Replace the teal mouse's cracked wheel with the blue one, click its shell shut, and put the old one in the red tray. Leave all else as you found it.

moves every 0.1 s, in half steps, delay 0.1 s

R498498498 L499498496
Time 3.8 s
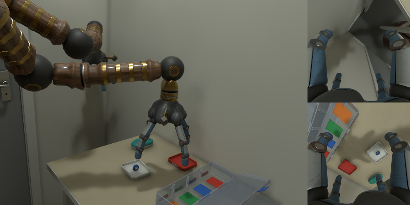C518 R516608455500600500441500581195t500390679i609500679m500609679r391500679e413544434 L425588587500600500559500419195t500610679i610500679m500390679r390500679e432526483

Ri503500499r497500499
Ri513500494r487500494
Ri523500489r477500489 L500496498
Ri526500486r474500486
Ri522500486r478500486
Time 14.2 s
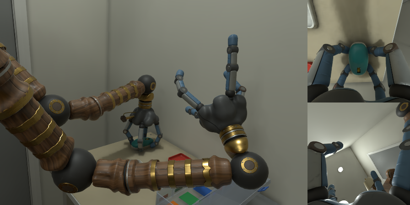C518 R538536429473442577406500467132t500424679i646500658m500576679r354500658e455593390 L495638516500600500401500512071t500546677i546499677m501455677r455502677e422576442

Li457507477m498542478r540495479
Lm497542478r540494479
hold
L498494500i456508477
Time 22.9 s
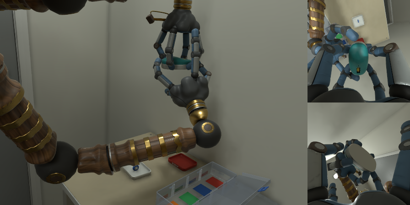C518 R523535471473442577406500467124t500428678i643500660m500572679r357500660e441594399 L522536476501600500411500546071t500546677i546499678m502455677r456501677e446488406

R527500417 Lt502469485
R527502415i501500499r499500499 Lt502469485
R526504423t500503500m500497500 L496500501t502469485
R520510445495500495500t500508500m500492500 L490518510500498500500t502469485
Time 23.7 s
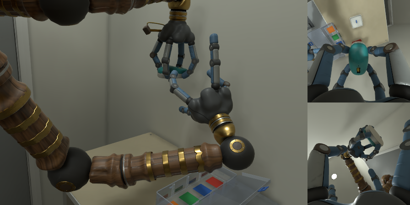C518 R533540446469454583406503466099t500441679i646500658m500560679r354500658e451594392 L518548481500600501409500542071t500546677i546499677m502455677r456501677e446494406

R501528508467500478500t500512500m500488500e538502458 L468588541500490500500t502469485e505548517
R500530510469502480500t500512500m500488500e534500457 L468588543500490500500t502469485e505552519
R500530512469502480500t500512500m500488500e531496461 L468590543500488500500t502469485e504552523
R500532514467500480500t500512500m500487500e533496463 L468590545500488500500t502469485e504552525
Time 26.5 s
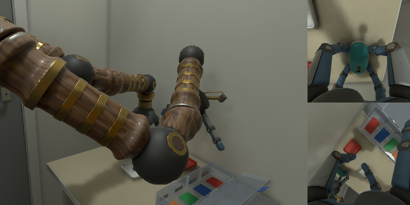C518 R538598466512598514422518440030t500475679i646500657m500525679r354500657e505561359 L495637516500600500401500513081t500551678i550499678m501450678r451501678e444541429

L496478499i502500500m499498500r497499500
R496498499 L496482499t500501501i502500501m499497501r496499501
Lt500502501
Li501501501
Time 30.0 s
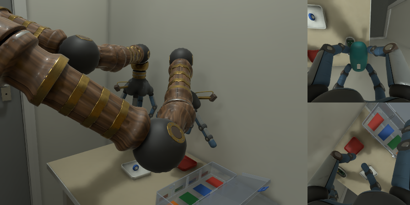C518 R532602475514598511422518439030t500475679i646500657m500525679r354500657e504560369 L486605525500600500401500513073t500547679i547499678m501455678r455501678e449527427

R434524586 L448426544e513470533
R434522586 L450424544e512468537
R434522586502502500500 L450424544e511468541
R434522586 L450428544e510470544
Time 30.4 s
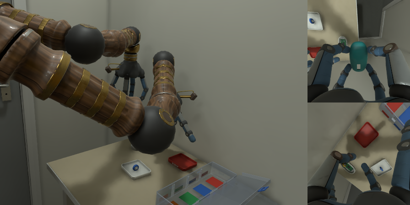C518 R520607492513599510422517439030t500475679i646500657m500525679r354500657e499559385 L476590534500600500401500513073t500547679i547499678m501454678r455501678e451519433

R434524584 L455436539500498500500e509472542
R439524579 L466452531e506478534
R447526568502500498500 L476468518e504486525
R466532545 L486484508
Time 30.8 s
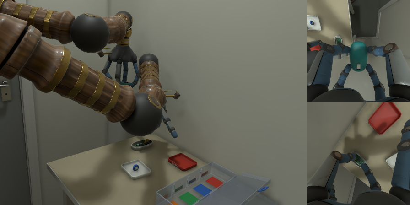C518 R506613511513599510422516440030t500475679i646500658m500525679r354500657e492557402 L466576543501600500401501512073t500547679i547499678m501454678r455501678e453513439

R482540519 Lr516495495
R493542505
R498536498
R500520498
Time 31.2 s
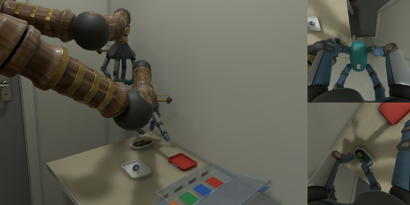C518 R500621519514599510421517440030t500475679i646500658m500525679r354500657e487558408 L464573545500600500401500512073t500547679i547499678m501454678r455500678e453512441

L498498500
R498498500
hold
Li482505494m496516495
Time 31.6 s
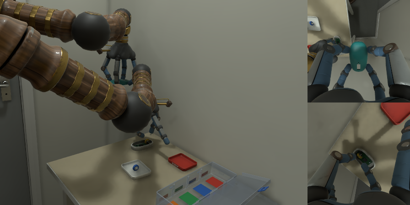C518 R500625519514598511422517440030t500475679i646500658m500525679r354500657e487559407 L464573544500600500401500512073t500547679i547499678m501454678r455500678e453512441

R498498498
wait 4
R501498496 L498498498
hold
hold
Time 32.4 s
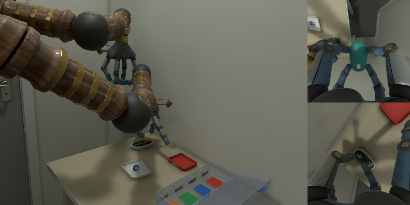C518 R500625519514598511422518440030t500475679i646500658m500525679r354500657e487559407 L464573544500600500401500512073t500547679i547499678m501454678r455500678e453512441

L498498498
hold
R498500500 Lm495516495r516495495
R500514500
R502530502
R500534502
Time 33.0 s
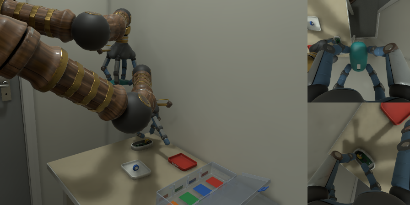C518 R500626519514598511422518440030t500475679i646500658m500525679r354500657e487559407 L464573544500600500401500512073t500547679i547499678m501454678r454500678e453512441

R498530500
R498522498
R498514498
hold
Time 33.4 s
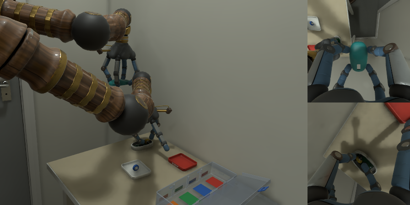C518 R500633520514598511422517440030t500475679i646500658m500525679r354500657e485561408 L464573544500600500401500512073t500547679i547499678m501454678r454500678e453512441

R498500498
hold
hold
Rt500504500m500497500
Rt500506500m500495500
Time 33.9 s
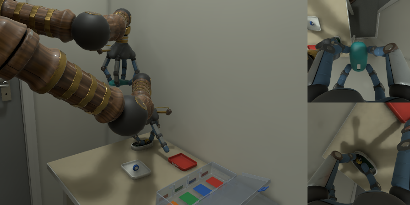C518 R500634520514598511422518440030t500475679i646500658m500525679r354500657e484562407 L464573544500600500401500512073t500547679i547499678m501454678r454500678e453512441

Rt500506500
Rt500499500m500495500
Rt500503498i499500500m500496498r501500501
Rt500507496i497500503m500491495r503500503 Lr517494494
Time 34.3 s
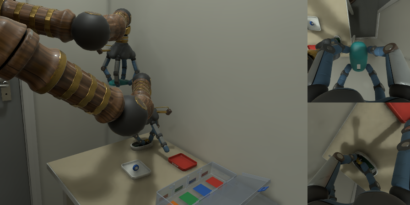C518 R500634520514598511422518440024t500478680i646500658m500521680r354500657e484562407 L464573544500600500401500512073t500547679i547499678m501454678r454500678e453512441

Rt500512494i493500506m500488493r506500505
Rt500512494i492500506m500486492r508500506
Rt500512494i490500508r508500506
Rt500509496i492500506r508500506
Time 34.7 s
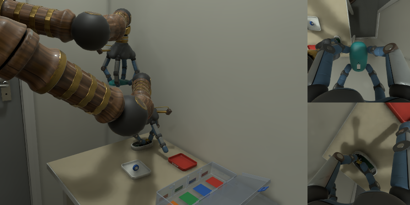C518 R500634520514598511422518440018t500481678i636500666m500519678r361500663e485562407 L464573544500600500401500512073t500547678i547499678m501454678r454500678e453512441

Rt500509495r508500505
Ri498500501r508500505
Rr508500505
Rr508500504
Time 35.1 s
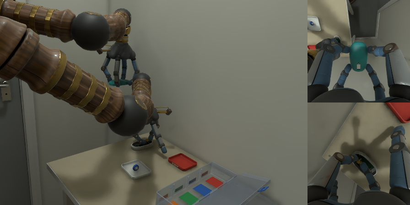C518 R500634520514598511422518440018t500482678i629500671m500519677r370500669e484562407 L464573544500600500401500512073t500547678i547499678m501454678r454500678e453512441

Ri503500498r507500504
R498496500r507500504
R498486500
R498474500m500487493r505500503
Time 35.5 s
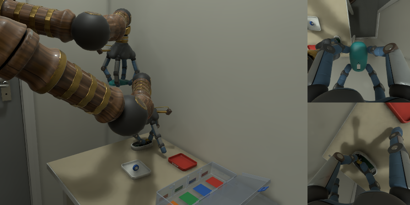C518 R500634520514598511422517440018t500482678i626500673m500519678r379500674e484561408 L464573544500600500401500512073t500547678i547499678m501454678r454500678e453512441

R500462498i503500498r505500502
R499454496
R493446495
R486448489498502500500
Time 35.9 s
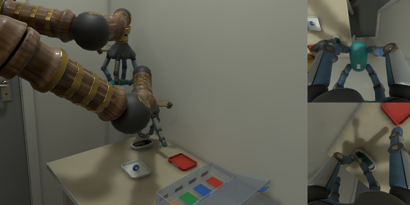C518 R500625519514598511422518440018t500482678i626500673m500519677r385500677e486560407 L464573544500600500401500512073t500547678i547499678m501454678r454500678e453512441

R466464472497512504500
R445486454497522508500
R431504441497528508500
R424510438497530508500e484544467
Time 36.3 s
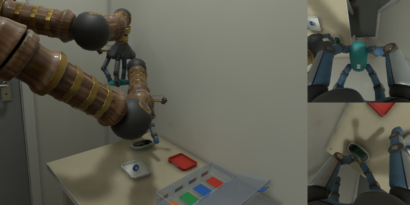C518 R494619514512599509416515447018t500482678i626500673m500519677r385500677e487562404 L464573544500600500401500512073t500547678i547499678m501454678r454500678e453512441

R422514435494530509500
R422514433494528509500
R422516433494528509500 Li483505495m494516495
R420516435494528509500
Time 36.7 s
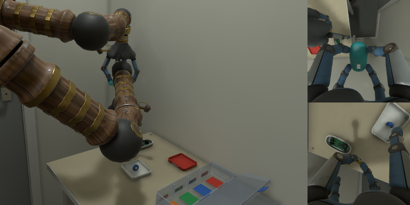C518 R475622498507600505405509470018t500482678i626500673m500519677r385500677e482573395 L464573544500600500401500512073t500547678i547499678m501454678r454500678e453512441

R422514435494528509500e472540465
R426516438496528510500e496520465
R445522454497522508500e511504471
R465530469495512505500e513496482
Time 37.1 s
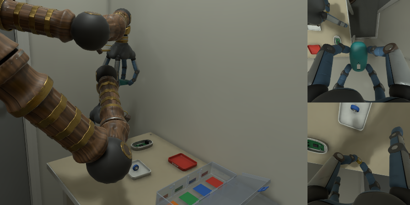C518 R459625484502600502401502490018t500482678i626500673m500519677r385500677e477582386 L464573544500600500401500512073t500547678i547499679m500454678r454500678e453512441

R482538485495506503500e514492488
R491544494e508496491
R496534497
R498522498
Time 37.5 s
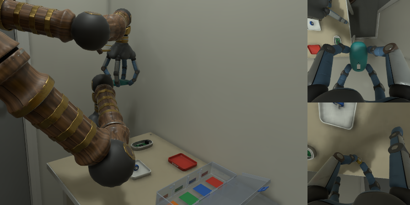C518 R456634481500600500400500494018t500482678i626500673m500519677r385500677e479582382 L464573544500600500401500512073t500547678i547499679m500454678r454500678e453512441

hold
hold
R498498500
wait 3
Rt500504498i502500499m500493497
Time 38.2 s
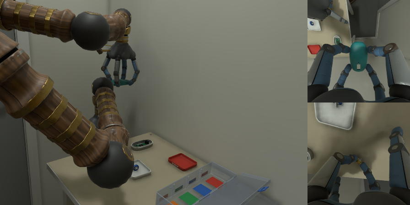C518 R456636481500600500400500494018t500482678i626500673m500519677r385500677e478583381 L464573544500600500401500512073t500547678i547499679m500454678r454500678e453512441

Rt500501500i501500500m500499500
Rt500499500m500501500
Rt500499500m500502500
Rt500498499m500502499
Rt500497499i501500499m500503499r498500499
Rt500496500i503500498m500503500r496500498
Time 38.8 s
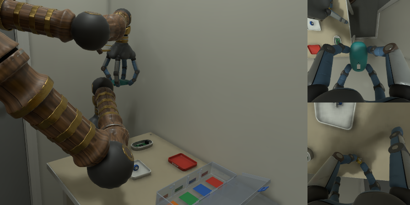C518 R456636481500600500400500494022t500479679i626500673m500521678r385500677e478583381 L464573544500600500401500512073t500547678i547499679m500454678r454500678e453512441

Rt500496501i508500495m500503501r487500493
Ri511500493m500503501r484500491
Ri515500489r480500488
R498488500t500499500i509500493
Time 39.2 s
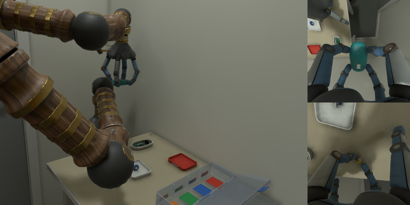C518 R456636481500600500400500494030t500475679i631500670m500524678r374500671e478583382 L464573544500600500401500512073t500547678i547499679m500454678r454500678e453512441

R498470500r491500494e517486507
R500452498i506500495r493500494e539464511
R507444497i507500494r493500495e557444512
R521448494500494500500e570430506
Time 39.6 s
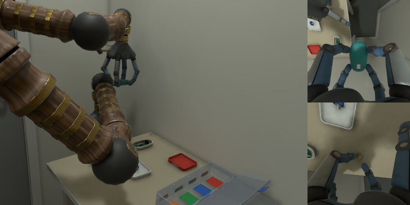C518 R456630481500600500400500494032t500474679i640500663m500526678r360500662e482579383 L464573544500600500401500512073t500547678i547499679m500454678r454500678e453512441

R539460487500482502500e572428494
R556472481500472502500e559444478
R569482478500468502500e544460469 Li484504494m495517494r516493494
R575488477500468500500r499500499
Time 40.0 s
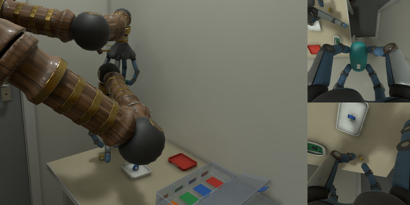C518 R464621479500600501402501482032t500474679i646500658m500526678r355500658e496565381 L464573544500600500401500512073t500547678i547499679m500454678r454500678e453512441

R575488477500468500500
R573488476498468500500 Li484504495m495516495
R571488478500470500500
R558490482500474500500
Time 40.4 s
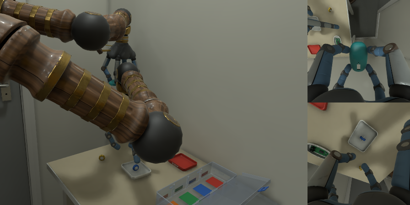C518 R479619475500600500408500461032t500474679i646500658m500526678r355500659e504558373 L464573544500600500401500512073t500547678i547499678m501454678r454499678e453512441

R543492485500480500500
R524496492500488500500
R509498497
hold
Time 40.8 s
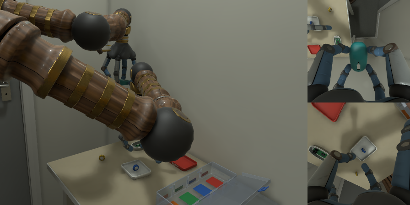C518 R491617471499600501417500444032t500474679i646500658m500526678r355500659e508554368 L464573544500600500401500512073t500546678i547498678m501454679r454499678e453512441

hold
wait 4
R496498501
hold
hold
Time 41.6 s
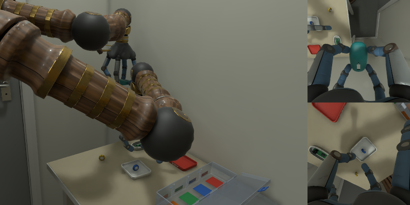C518 R491617471499600500417500444032t500474679i646500658m500526678r355500659e508554368 L464573544500600500401500512073t500546678i547498678m501454679r454499678e453512441

hold
R497520491
R497542481
R496552475
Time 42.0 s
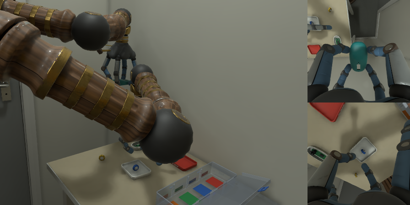C518 R491619471499600500417500444032t500474679i646500658m500526678r355500659e507555368 L464573544500600500401500512073t500546678i547498678m501454679r454499678e453512441

R498552477
R497548485
R497540493
R496528499
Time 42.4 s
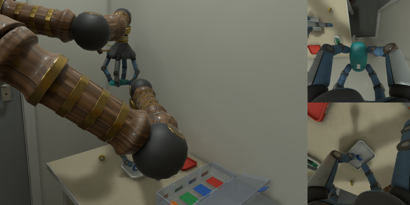C518 R491632466499600500417500444032t500474679i646500658m500526678r355500659e505561362 L464573544500600500401500512073t500546678i547498678m501454679r454499678e453512441

R496516499
R498506500
hold
hold
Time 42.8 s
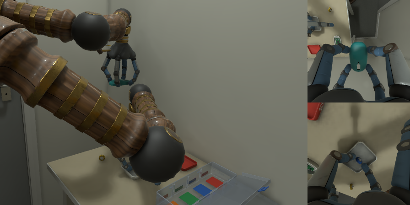C518 R491635466499600500417500444032t500474679i646500658m500526678r355500659e503563362 L464573544500600500401500512073t500546678i547498678m501454679r454499678e453512441

R498498498
Rt500503500m500498500
Rt500505500m500493500
R498498500t500505500m500491500
Rt500505500m500495500
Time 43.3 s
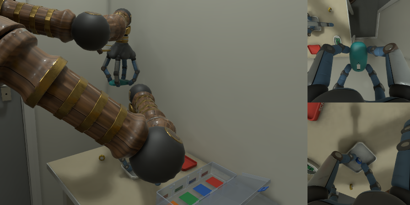C518 R491635465499600500417500444025t500478679i646500658m500522679r355500659e503563362 L464573544500600500401500512073t500546678i547498678m501454679r454499678e453512441

Rt500505500
Rt500503498m500495497r499500499
R498500500t500506496i496500503m500489494r503500502
Rt500509494i492500507m500484491r507500506
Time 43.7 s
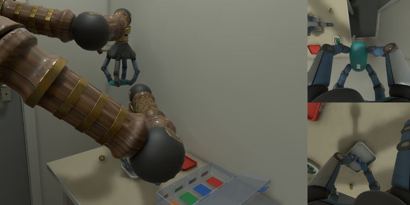C518 R491635465499600500417500444020t500480679i646500658m500520679r356500659e504563362 L464573544500600500401500512073t500546678i547498678m501454679r454499678e453512441

Ri492500507r509500507
Ri492500506r507500505
Ri492500506m500486493r506500504
Ri492500505r507500505
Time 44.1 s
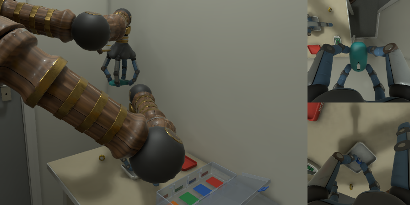C518 R491635465499600500417500444019t500480678i635500666m500519678r367500668e503563362 L464573544500600500401500512073t500546678i547498678m501454679r454499678e453512441

Ri492500505r508500505
R498494500i493500504r506500503
R498474500i492500504r501500501
R498452502i493500504r503500501 Lt499489496i485504495m494517494r516494495
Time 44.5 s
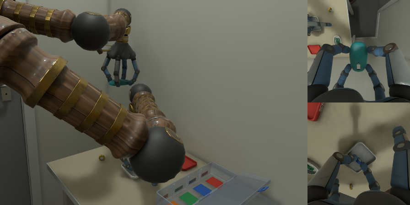C518 R491635465499600500417500444019t500480678i627500672m500519678r375500673e504563362 L464573544500600500401500512073t500546678i547498678m501454679r454499678e453512441

R500444512500500498500i493500503e517470519
R501446531i494500503r499500499
R507462562503498494500
R511480587505496493500i497500501
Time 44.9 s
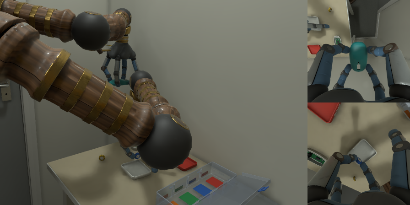C518 R492623470501600501417501444019t500480678i618500676m500519678r380500676e507557365 L464573544500600500401500512073t500546678i547498678m500454679r454499679e453512441

R513488602505496493500
R514488606508498491500
R516490606508498491500
R516490606508496491500
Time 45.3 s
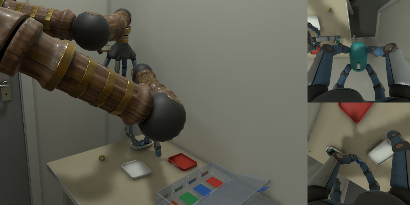C518 R496621493506600505419508442019t500480678i616500677m500519678r376500674e505551383 L464573544500600500401500512073t500546678i547498678m500454679r454499679e453512441

R514490604508496489500
R515492598508498489500
R511504575507498493500
R506516548507498495500
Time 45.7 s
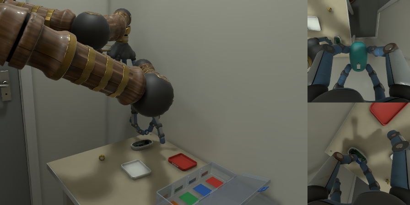C518 R499619515512599509421515441019t500480678i616500677m500519678r376500674e499545403 L464573544500600500401500512073t500546678i547498678m500454679r454499679e453512440

R502530521
R501538504e488510508
R500534498
R500522498
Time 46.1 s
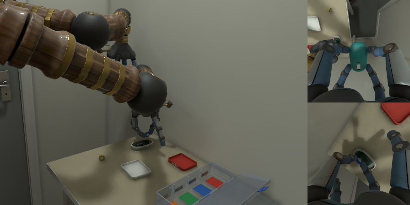C518 R500626520513599511421517441019t500480678i616500677m500519678r376500674e496545408 L464573544500600500401500512073t500546678i547498678m500454679r454499679e453512440

R498512498
hold
hold
hold
hold
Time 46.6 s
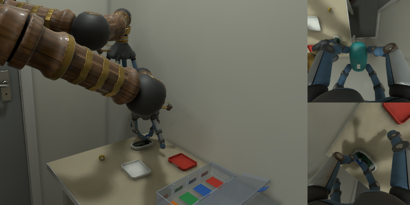C518 R500629520513598512421517441019t500480678i616500677m500519678r376500674e495547408 L464573544500600500401500512073t500546678i547498678m500454679r454499679e453512440

hold
hold
R498498498
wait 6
R500500500
R498502500
R498504500
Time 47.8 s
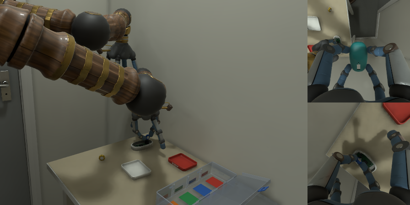C518 R500629520513598511421517441019t500480678i616500677m500519678r376500674e495547408 L464573544500600500401500512073t500546678i547498678m500454679r454499679e453512440

hold
R498502500
R496504499
R496506497
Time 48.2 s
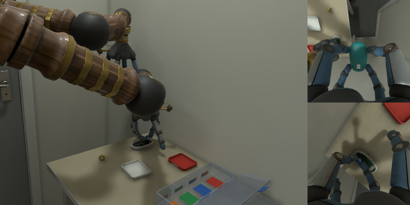C518 R500630520513598511421517441019t500480678i616500677m500519678r376500674e495547408 L464573544500600500401500512073t500546678i547498678m500454679r454499679e453512440

R498504498
R500502498
hold
R498498500
